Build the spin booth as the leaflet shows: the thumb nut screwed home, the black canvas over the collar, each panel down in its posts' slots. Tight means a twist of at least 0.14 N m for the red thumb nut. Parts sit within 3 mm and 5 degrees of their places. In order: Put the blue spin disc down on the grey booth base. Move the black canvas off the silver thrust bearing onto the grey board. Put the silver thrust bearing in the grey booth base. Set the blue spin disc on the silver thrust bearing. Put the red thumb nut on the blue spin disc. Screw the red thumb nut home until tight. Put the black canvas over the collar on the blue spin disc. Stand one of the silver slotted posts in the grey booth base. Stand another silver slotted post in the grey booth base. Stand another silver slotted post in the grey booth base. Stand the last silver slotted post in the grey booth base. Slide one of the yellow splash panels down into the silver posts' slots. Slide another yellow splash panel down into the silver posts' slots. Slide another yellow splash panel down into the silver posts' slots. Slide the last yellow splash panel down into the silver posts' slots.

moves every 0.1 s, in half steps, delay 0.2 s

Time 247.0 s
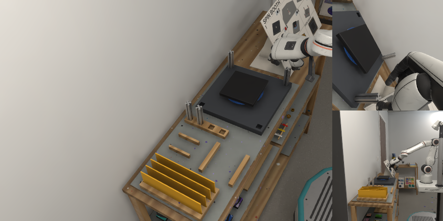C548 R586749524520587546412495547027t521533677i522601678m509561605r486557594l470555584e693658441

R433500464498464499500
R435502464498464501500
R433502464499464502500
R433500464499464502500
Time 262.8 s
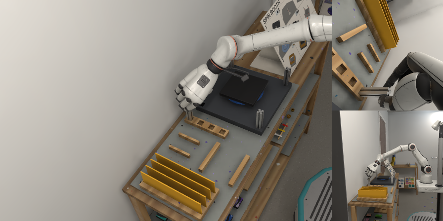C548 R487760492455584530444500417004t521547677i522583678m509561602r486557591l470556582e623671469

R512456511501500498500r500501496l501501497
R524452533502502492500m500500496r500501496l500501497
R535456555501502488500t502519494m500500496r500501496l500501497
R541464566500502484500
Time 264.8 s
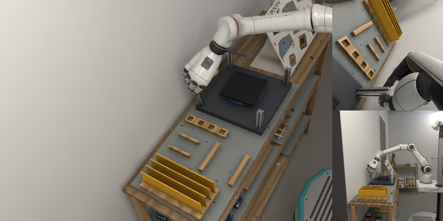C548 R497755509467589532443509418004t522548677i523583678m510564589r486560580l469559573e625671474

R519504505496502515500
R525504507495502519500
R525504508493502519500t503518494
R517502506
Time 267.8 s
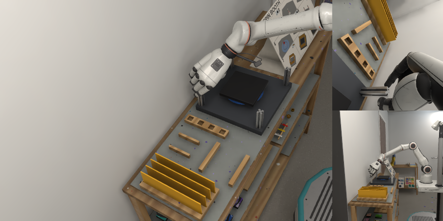C548 R501757510455584529441496419014t522542677i522592678m509561603r486557589l470555582e631668474

R490464444r500500503
R483488415496498499500
R480500402496498499500
R479498399496498499500
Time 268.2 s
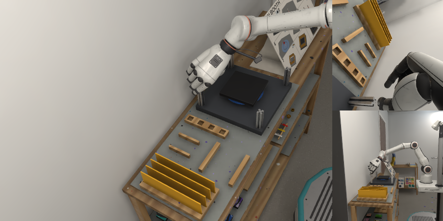C548 R499749501455585528441495419014t522542677i522592678m509561605r486557593l470555584e634665470

R481496398
R482496402496498501500
R481498400
R480498402496498499500
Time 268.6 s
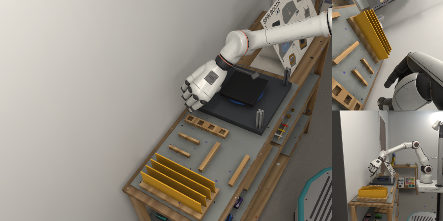C548 R494749479456586526442495419014t522542677i522592678m509561606r486557593l470555584e633664464

R482498402496498499500
R480496402494498500500
R481496400
R481496400496496501500
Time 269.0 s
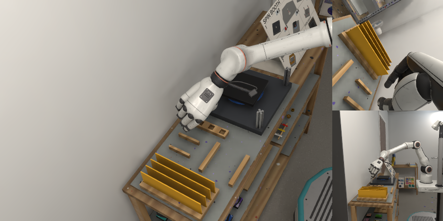C548 R489749457457587523443493418014t522542677i522592678m509561606r486557593l470555584e631665458

R483496400496496501500
R480500404496498501500
R482508411496498501500
R488522429496498501500
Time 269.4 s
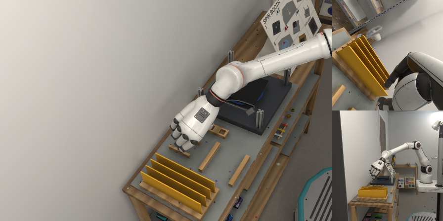C548 R483749435457588520444491418014t522542677i522592678m509561606r486557593l470555584e627667452

R494532459
R499536487
R501522502
hold
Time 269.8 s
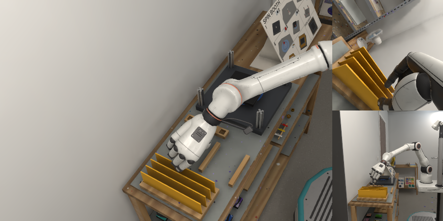C548 R481755422458589519444490418013t522542677i522592678m509561606r486557593l470555584e623670448

hold
R504498501
R504500501t500502500i500498500
R503506503t500505500i500496500
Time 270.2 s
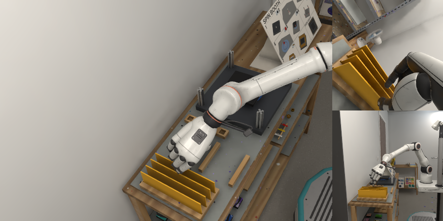C548 R480757422457588518444490418013t522542677i522592678m509561606r486557594l470555584e622670448

R503514503
R503520503t500504500i500496500
R505518503t499503500i500496500
R505516503499500502500i500496500
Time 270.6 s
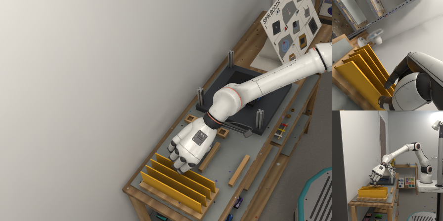C548 R481760422457589518444490417007t522546677i522589678m509562606r486557594l470555584e621670448

R505516503t500506498i501494498m500500499r500500499l500500499
R503518503t500501500i500499500m499500500r500500501l500500501
R503514503t501505499i501495499m500500499r500500499l500500499
R504508501t501511497i501489497m500500496r500500496l500501497
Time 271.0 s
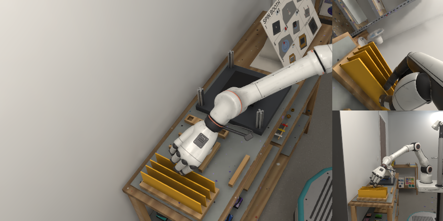C548 R481764423457588518445489418000t521551676i523583677m509562605r486557593l470555584e621671448

Rt500498501i500501501m500501500r499500500l501500500
R504498499498500499500i499505502m500500502r500500502l500500502
Rt499493502i499507502r500500503l500500502
Ri500502500m500500501
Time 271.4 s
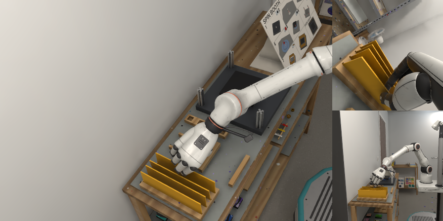C548 R481766423456588517444489418000t522554676i523580677m509562604r486557592l470556583e620671448

R502496501t500504500i500497500
R500496500t500507500i500495500
R501498498
Rt500506500i501494500
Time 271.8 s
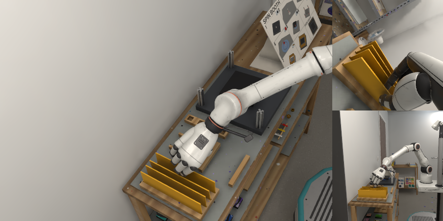C548 R481766423457589517444488418000t521551677i523582678m509562606r486557594l469556584e620671448

R502492499t500505500i501495500
R502474499t500501499i500498499
R501452498t501508497i501493497m500500498r500500498l501500499
R500424500t501514494i502487494m500499495r500500496l501500496
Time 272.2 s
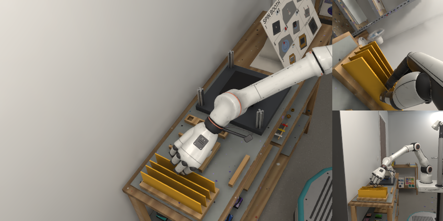C548 R481765423457589517444489418000t521556678i523578679m509562606r486557594l469556584e620671448

R504404501t502518493i503483493r500500496
R505392505500502500500t502517494m500500495r500500496l501501496
R507394512500506500500i503484494m500500495r500500496l501501496
R515410537500514500500r500500496
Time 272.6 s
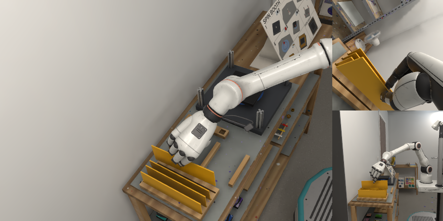C548 R481748422456588517444488418000t521558676i523577678m509561601r486557590l470556581e624669448

R523428562500526500500m500500496r500501496l500501497
R529458580498534499500m500500496r500501496l500501497
R529484586499536498500
R531498589501536498500m500500496r499501496l500501497
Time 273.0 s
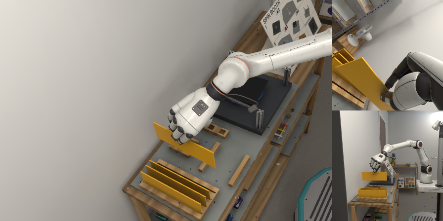C548 R484730433459588522433488427000t521558676i524577678m509562596r486557585l470558577e631664450

R530498591502538499500
R532498591502538499500m500501497r499502498l500501498
R532500591501538498500
R532500591500538500500m500502498r500502499
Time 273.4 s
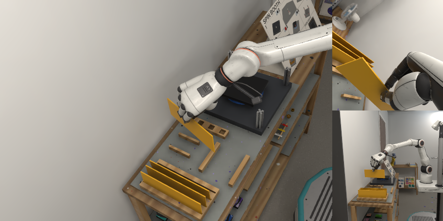C548 R491730452468589532416488448000t521558676i524577678m509562591r486558581l469559573e640661452

R530500592502538499500
R528500590502538499500
R530502591501538498500
R532500593502538499500
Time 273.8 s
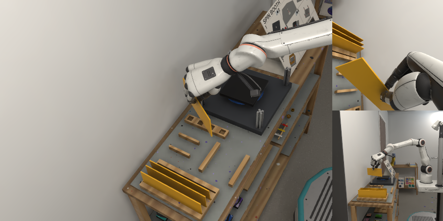C548 R498730473478590538404488474000t521558676i524577678m509564589r486560580l469559573e645659453

R530498592502538499500
R528498590502538499500
R529500594501538496500
R530500592501538496500
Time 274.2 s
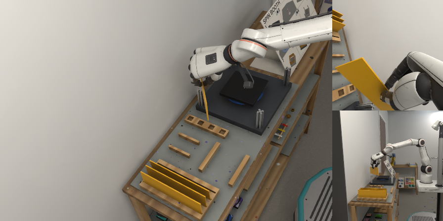C548 R504730493490590542401488502000t521558676i524577678m509564589r486560580l469559573e646659455

R530500592502538499500
R529500594502538499500
R529500594501536498500
R528500590501536498500
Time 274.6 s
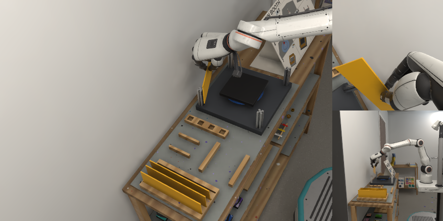C548 R511730513503591542405489531000t521558676i524577678m509564589r486560580l469559573e643660457

R527502586503534497500
R522510566503526497500
R515514539502516499500
R508510517502508499500
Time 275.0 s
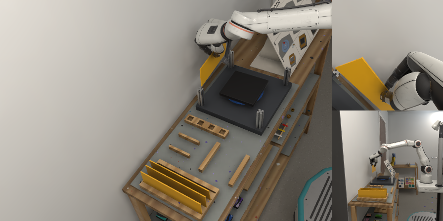C548 R517730532515591539416491554000t521558676i524577678m509564589r486560580l469559573e638662462

hold
hold
hold
hold
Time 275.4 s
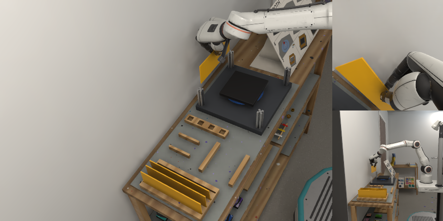C548 R519732536518590539419491558000t521558676i524577678m509564589r486560580l469559573e636663463

R504500501
R506504502
R509512504
R509516504
R505514503
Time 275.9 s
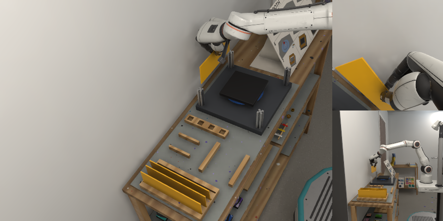C548 R519732536518590539419491558000t521558676i524577678m509564589r486560580l469559573e636663463

R503506503
R502506501t503516494r499501499
R500508500500502500500
R496512501502504499500
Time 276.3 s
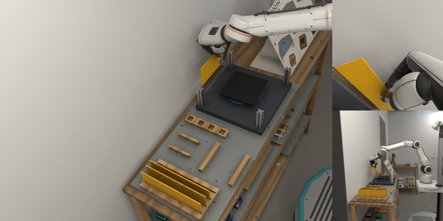C548 R520736537518590539419491558000t521558676i524577678m509564589r486560580l469559573e636663463

R495510503504504499500
hold
R504496501500502500500
R504496499
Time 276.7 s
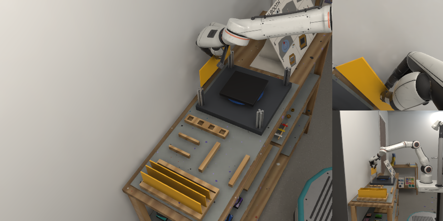C548 R519738537519590540420490560000t522558676i524577678m509564589r485561579l469559572e633664464

hold
hold
R506504502
R508508500
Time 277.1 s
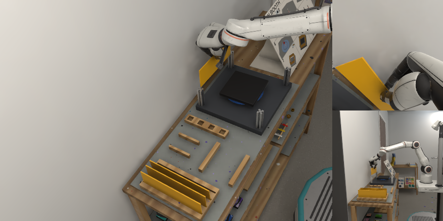C548 R519738537520590540421491560000t522558676i524577678m509564589r485561579l469559572e633664464

R504508501
R501508502
R499508502
R499508502501500498500
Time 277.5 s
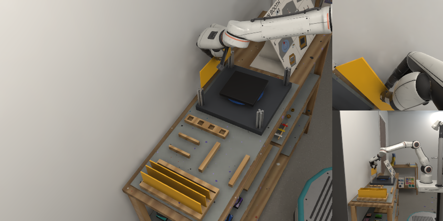C548 R519740537520589540421490560000t522558676i524577678m509564589r485561579l469559572e633664464

R498506493505498495500
R497506487510498492500
R499502489509500496500
R501498496504500499500
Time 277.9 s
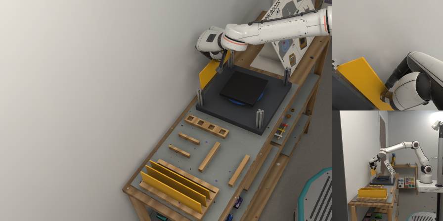C548 R518742537522588542420491560000t522558676i524577678m509564589r485561579l469559572e632665464

hold
hold
R504516501
R504532501
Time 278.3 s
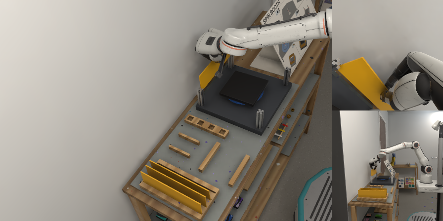C548 R518742536523586545420490559000t522558676i524577678m509564589r485561579l469559572e631666463

R504544501499500502500
R502542501501500502500
R504546499501500502500
R504544499
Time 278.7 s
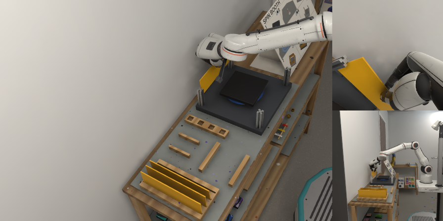C548 R518750536523586545420490559000t522558676i524577678m509564589r485561579l469559572e630666463

R504542499
R504534501501500502500
R504518499
hold
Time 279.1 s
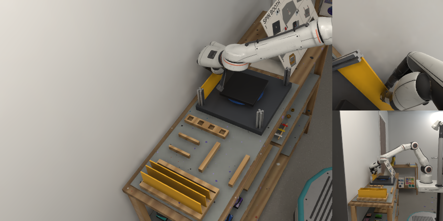C548 R519759536522586546420489559000t522558676i524577678m509564589r485561579l469559572e628667464

R504502501
R502502501
Rt503512496i502488496
Rt501504499i500496499
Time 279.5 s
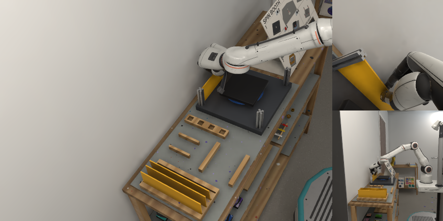C548 R519761536521586546420488559000t522558676i524577678m509564589r485561579l469559572e627668464

Rt500499500i500501500l500500501
Rt500498500l500500501
Rt500498500i500502500l501500500
Rt501498500i500502500l501500500
Rt501497500i500504500
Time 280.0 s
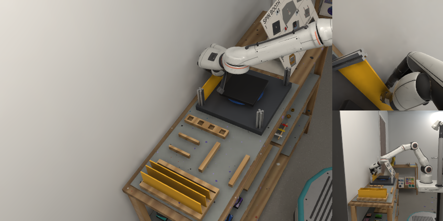C548 R519761536521586546420488559000t521556676i524579678m509564589r485561579l468559573e627668464

hold
Rt500496500i499502500m500497505r500498506l501498505
Ri499501500m500499505r500498505l500499505
R502494501m500499510r500497510l501498504
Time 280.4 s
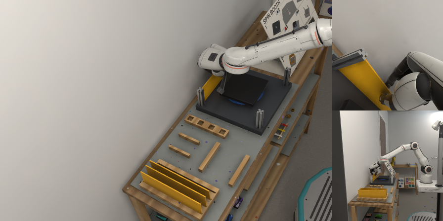C548 R519761536521586546420488559000t522553676i524582678m509564589r485561580l469559573e627668464

R502476501m500500506r500500505l502497505
R502456499t500499500r500501505l502497505
R502442494500496500500m500500503r500500503
R498442485498492499500r500500503l500500502
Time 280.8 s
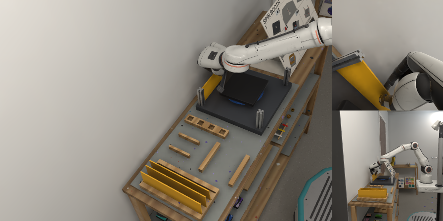C548 R519758536521586546420488559001t522550676i523583678m509562599r486558589l470555580e628667464

R487460453499484498500m500500503r500499502l500500502
R478486424497472495500m499500503r500499502l500501502
R474498409497466495500m499500503
R474498409497464495500m500500503
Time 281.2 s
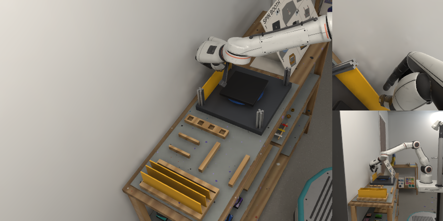C548 R516748529518586547415490551002t521549676i523583678m509562602r486558593l470555584e632665462

R473498406495464495500
R473498406495464495500m500500501
R473498406495464497500
R474496409495464497500
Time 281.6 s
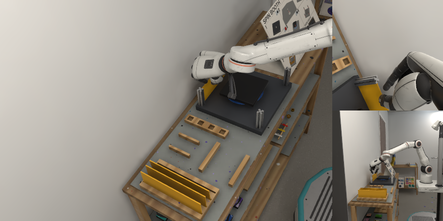C548 R509748509509587549404495527002t521549676i523583678m509562605r486557594l469555585e635663457

R474498409493464496500
R474498410493464496500
R472498408493464494500
R472498410495466495500
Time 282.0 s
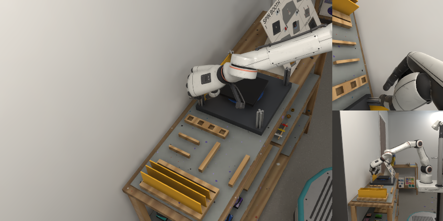C548 R502748488499588548400499500002t521549676i523583678m509562606r486557594l469555585e636662454

R472498410495464497500
R472496408493464496500
R474498410493464496500
R472498410493464496500
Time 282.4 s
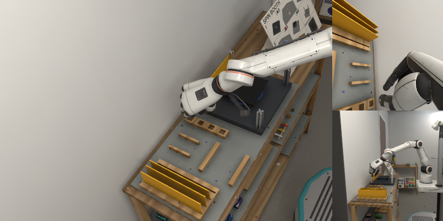C548 R495748468490589545404503473002t521549676i523583678m509562606r486557594l469555585e633663452

R473498412495464497500
R472498410495464497500
R472498410493464494500
R471498412493464494500
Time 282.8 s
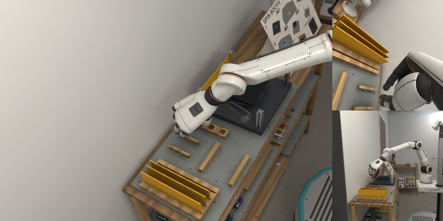C548 R488748448483590539415506448002t521549676i523583678m509562606r486557594l469555585e628666450

R470498409493464496500
R471502412493466496500
R475512421495468497500
R478526434495472497500
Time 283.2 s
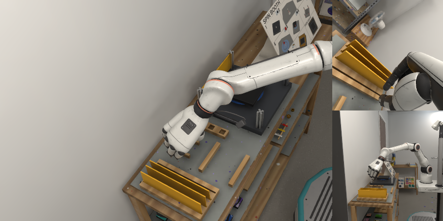C548 R480748428477592531432508427002t521549676i523583678m509562606r486557594l469555585e618673446

R489538464
R499540489
R504524501498498501500
hold
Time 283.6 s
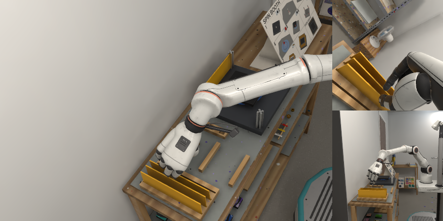C548 R476755416476594526444508418002t521549676i523583678m509562606r486557594l469555585e609681443

R501498502
hold
hold
hold
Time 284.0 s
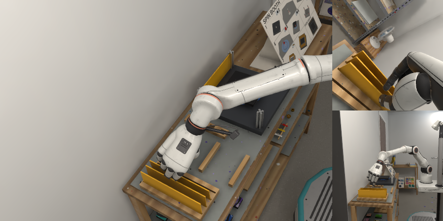C548 R476757416475594525445507417002t521549676i523583678m509562606r486557594l469555585e609681443

R502516499500502500500
R501532498
R501542498
R500534500
R502518499
